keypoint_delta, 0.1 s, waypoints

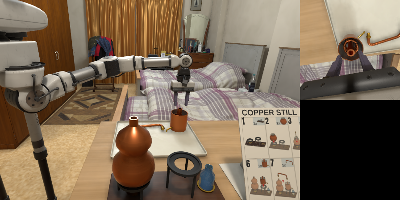R 172 328 855, 0 100 0, -99 0 -14, 48. Base. Camera 477, 1 34 94, 100 -3 0

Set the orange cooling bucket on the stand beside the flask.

R497521499501500501501500500 B499500500
